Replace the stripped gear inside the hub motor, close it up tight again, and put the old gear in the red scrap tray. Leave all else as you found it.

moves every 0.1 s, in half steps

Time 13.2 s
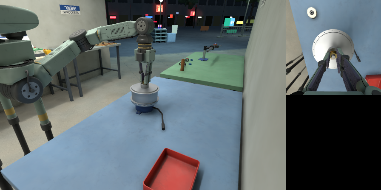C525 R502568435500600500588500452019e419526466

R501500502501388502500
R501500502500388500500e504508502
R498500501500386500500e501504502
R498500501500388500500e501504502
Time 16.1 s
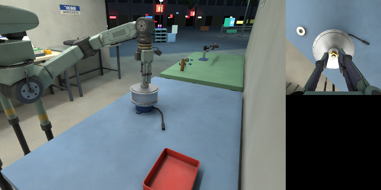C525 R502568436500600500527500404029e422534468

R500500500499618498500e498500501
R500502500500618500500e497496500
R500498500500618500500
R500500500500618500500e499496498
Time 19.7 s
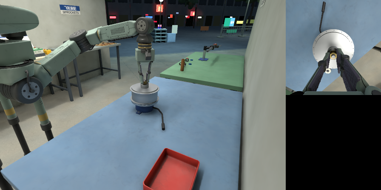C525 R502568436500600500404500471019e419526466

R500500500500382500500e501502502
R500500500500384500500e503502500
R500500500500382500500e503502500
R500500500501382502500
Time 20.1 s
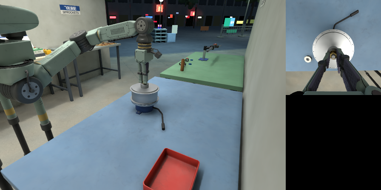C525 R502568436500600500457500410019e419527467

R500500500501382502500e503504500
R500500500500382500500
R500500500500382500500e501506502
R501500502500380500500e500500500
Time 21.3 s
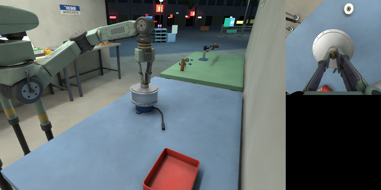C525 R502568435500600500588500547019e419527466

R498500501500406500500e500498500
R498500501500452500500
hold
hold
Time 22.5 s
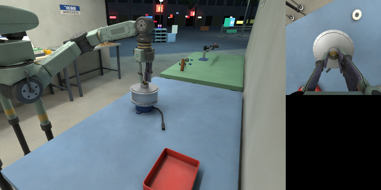C525 R502568436500600500585500552029e419528467

R502500499500604500500
R502500499500614500500
R500500500499618498500
R500500500500618500500
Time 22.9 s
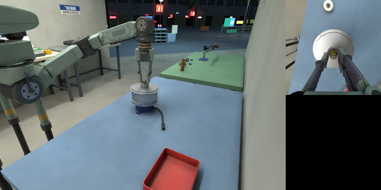C525 R502568436500600499597500474029e422533468

R500500500500618500500e501504502
R500500500500616500500
R500500500499618498500e501504502
R500502500499618498500e497496500
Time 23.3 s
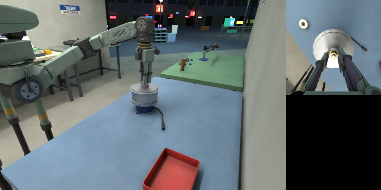C525 R502568436500600499546500411029e422535468

R500500500499618498500
R500498500500616500500e500502500
R500500500500618500500e499496498
R500500500502618499500
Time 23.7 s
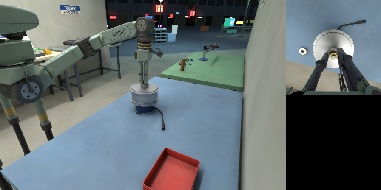C525 R502568436500600500465500406029e422534468

R500500500500618500500e501508502
R500500500500616500500e502496499
R500500500500618500500
R500500500499620498500e497496500
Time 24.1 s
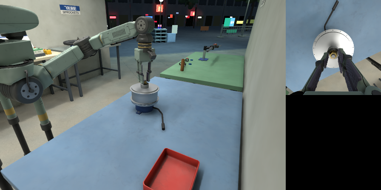C525 R502568436500600500407500462029e422534468

R500502500497616500500e497494500
R500500500500618500500
R500500500500616500500e502500499
R500502500500616500500e499496498
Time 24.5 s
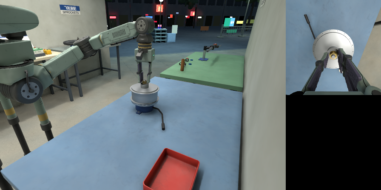C525 R502568436500600500410500543029e422534468

R500498500500616500500
R500498500500620500500e503504500
R500500500500610500500e497494500
R500500500500570500500
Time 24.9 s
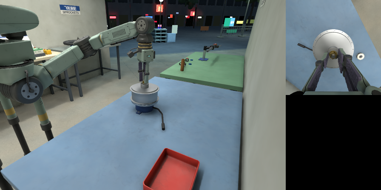C525 R502568436500600500468500595029e422534468

R500500500500526500500
hold
hold
R500500500500500500472
hold
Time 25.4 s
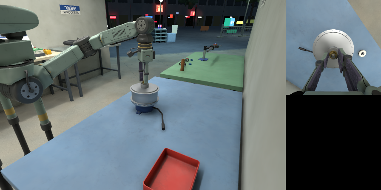C525 R502568436500600500472500596028e422534468

hold
hold
hold
hold
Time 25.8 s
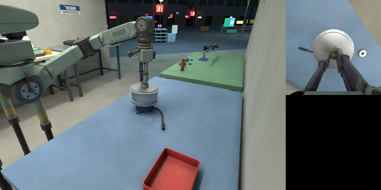C525 R502568436500600500472500596019e422534468

hold
hold
R498500501500496500500
R498500501500474500500
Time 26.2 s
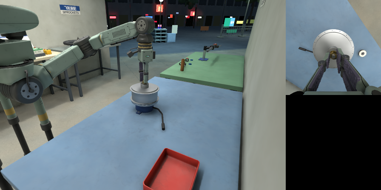C525 R502568436500600500472500596019e422534468

R498500501500448500500
R500500500500416500500
R500500500500394500500
R500500500500386500500
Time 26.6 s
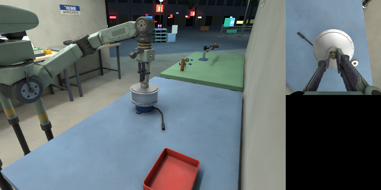C525 R502568436500600500427500569019e421531467

R500500500500382500500e487466490
R500500500501382502500e496488495
R500500500501382502500
R500500500500382500500e497492497
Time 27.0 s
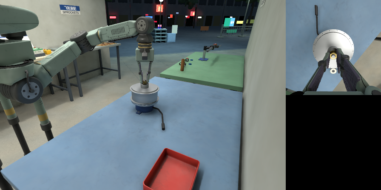C525 R502568436500600500400500492019e419527466

R500500500500382500500e498500501
R500500500500384500500
R500500500500382500500e501504502
R500500500500382500500e500502500
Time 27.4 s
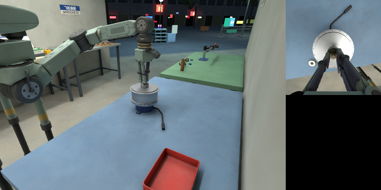C525 R502568436500600500439500420019e419526466

R500500500500384500500e503504500
R500500500500382500500e500500500
R500500500501380502500e502498499
R500500500501382502500e503502500
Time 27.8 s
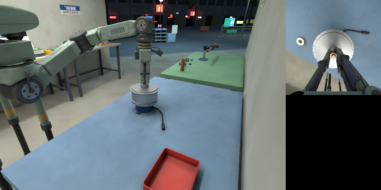C525 R502568436500600500517500402019e419527466

R500500500500382500500
R500500500500382500500e501504502
R500500500501384502500e502502499
R500500500500382500500e503504500
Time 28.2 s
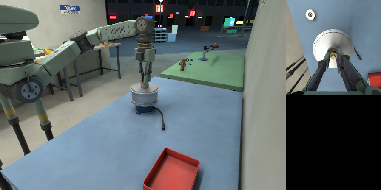C525 R502568435500600500585500447019e419527466

R500500500500382500500e500502500
R500500500501382502500e497498500
R498500501500384500500e501504502
R498500501500382500500
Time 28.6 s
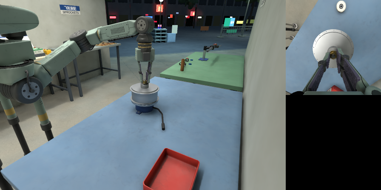C525 R502568435501600500596499528019e419527466

R498500501500392503500e500496497
R498500501501428502500
R500500500500472500500
hold
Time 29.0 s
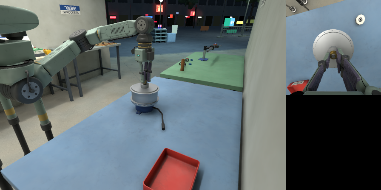C525 R502568435500600500570500572019e419526466

hold
R498500501500500500510
hold
hold
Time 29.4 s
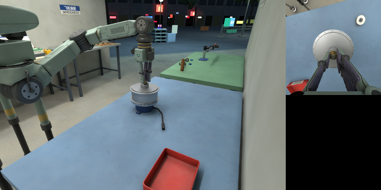C525 R502568436500600500569500572023e419526466

hold
R502500499500506500500
R502500499500526500500
R500500500500552500500
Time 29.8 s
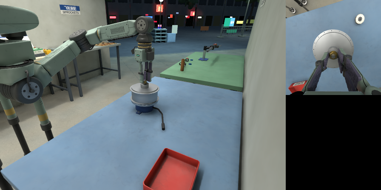C525 R502568436500600500574500567029e419526466

R500500500500582500500
R500500500500604500500
R500500500500616500500e515534508
R500500500500618500500
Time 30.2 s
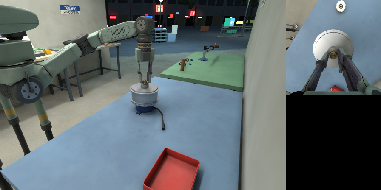C525 R502567436500600500600500506029e421531468

R500500500500620500500
R500500500500616500500e499498498
R500502500500618500500
R500500500500618500500e502502499
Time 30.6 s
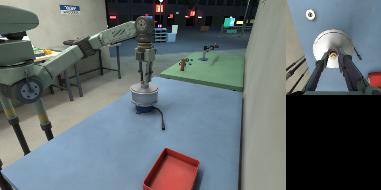C525 R502567436500600500572500430029e422534468

R500500500500620500500e497496500
R500500500500618500500
R500500500500618500500e501504502
R502502499499616498500e500498500
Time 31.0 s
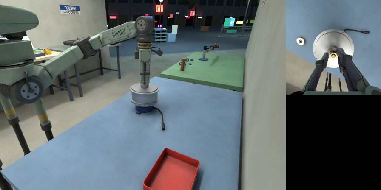C525 R502568436500600500496500400029e422534468

R500500500499618498500
R498498501500616500500e501506502
R500500500500618500500e499494498
R502500499500618500500
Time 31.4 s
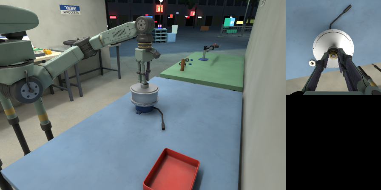C525 R502568436500600500423500436029e422534468

R500500500500618500500e497496500
R500500500500616500500e497496500
R500500500500616500500
R500500500500616500500e500502500
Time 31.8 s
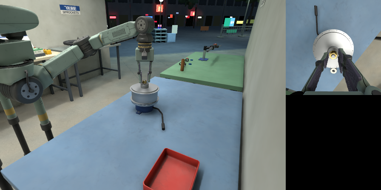C525 R502567436500600500401500514029e422534468

R500500500498618501500e497496500
R500498500499618498500
R500500500499616498500e503502500
R500502500500610500500e499494498
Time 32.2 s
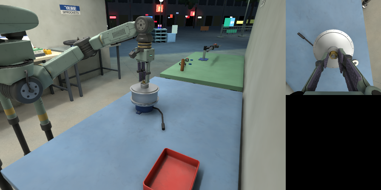C525 R502568436500600500444500583029e422535468

R500500500500570500500
R500500500500528500500
hold
hold
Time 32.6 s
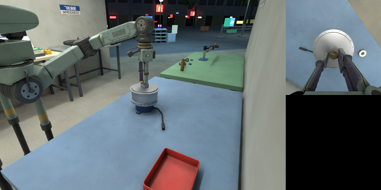C525 R502568436500600500472500596029e422534468

R500500500500500500472
hold
hold
hold
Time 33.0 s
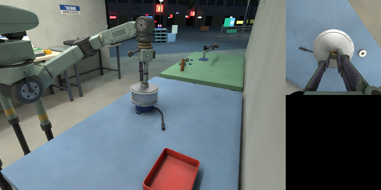C525 R502568436500600500472500596019e422534468

hold
hold
hold
hold
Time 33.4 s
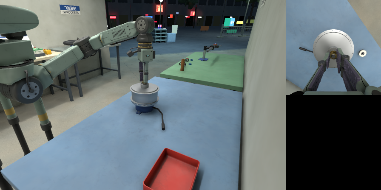C525 R502568436500600500472500596019e422534468

R500500500500496500500
R500500500500474500500
R500500500500448500500
R500500500500418500500
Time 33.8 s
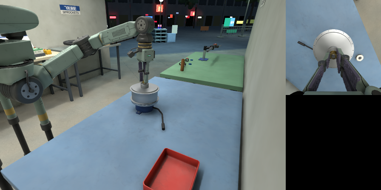C525 R502568436500600500450500587019e422533468

R500500500501396502500
R500500500501384502500e487466490
R500500500500384500500
R500500500500384500500e496490498
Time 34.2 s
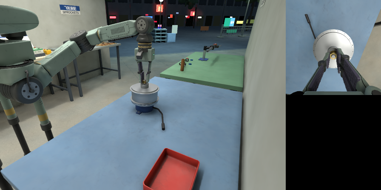C525 R502568436500600500403500523019e419527466

R500500500501382502500
R500500500501384502500e496494498
R500500500500380500500e500502500
R500500500500382500500
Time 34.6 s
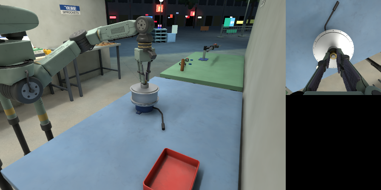C525 R502567436500600500418500443019e419527466

R500500500500382500500e503502500
R500500500500384500500e501502502
R500500500500382500500e504506502
R500500500500380500500e502500499
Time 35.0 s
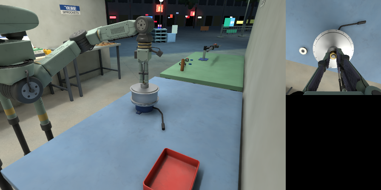C525 R502567436500600500487500401019e419527466

R500500500501382502500e500498497
R500500500500384500500e503502500
R500500500500382500500
R500500500500382500500e504506502
